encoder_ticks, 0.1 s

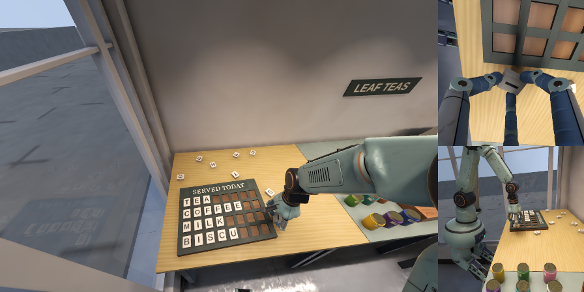R joints -2 9 130 -1 30 11, 336 12 69, 1 0 -100, 99 -14 1, 31, tips 0 -23 146, 21 12 146, -20 12 146. Torso joints 173. Base. Camera 63 220 671, 74 9 -66, 12 -99 0
2024,2149,3522,2036,2388,2172,31,0,-23,146,21,12,146,-20,12,146,173,0,0,2048

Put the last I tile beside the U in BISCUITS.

1921,2117,3563,2019,2377,2170,17,0,-17,144,11,7,142,-10,6,142,173,0,0,2048
